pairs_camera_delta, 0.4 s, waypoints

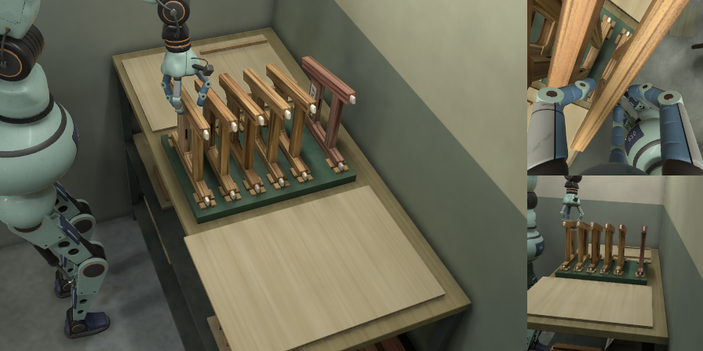R -195 -176 1622, 3 83 56, -92 24 -31, 47, tips 0 -39 146, 21 18 144, -21 18 144. Base. Camera 1315, 7 -69 -72

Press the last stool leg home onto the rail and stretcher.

position x=-4 y=+27 z=+13 rotation rx=-0.5 ry=-0.4 rz=+0.2 grip=+14 thumb thumb_x=+0 thumb_y=+0 thumb_z=+0 index index_x=+12 index_y=+1 index_z=+2 middle middle_x=-13 middle_y=+1 middle_z=+2 | base forward=+0 left=+0 turn_left=+0.0
